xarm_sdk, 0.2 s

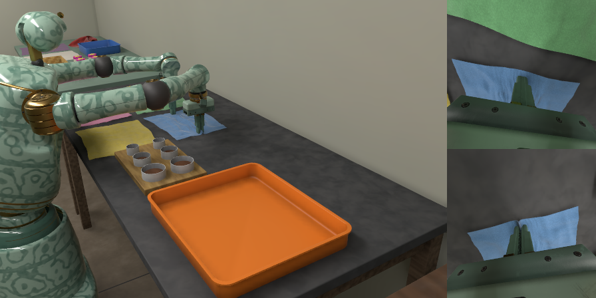R 678 -140 14, -1 1 -100, -100 2 1, 3. L 678 117 15, -2 0 -100, 100 -3 -2, 0. Base. Camera 33 -1483 606, 44 80 -41, 87 -50 -4
right.set_servo_cartesian([678.1, -140.4, 13.6, 179.7, 0.4, -91.0])
right.set_gripper_position(21)
left.set_servo_cartesian([677.7, 117.0, 14.8, -178.8, 0.1, 88.6])
left.set_gripper_position(0)
base.move(0.0, 0.0, 0.0)

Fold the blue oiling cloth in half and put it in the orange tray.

right.set_servo_cartesian([677.9, -140.7, 9.7, 179.4, 0.4, -91.0])
right.set_gripper_position(40)
left.set_servo_cartesian([678.0, 117.0, 20.4, -179.0, 0.5, 88.6])
base.move(0.1, 0.0, 0.0)
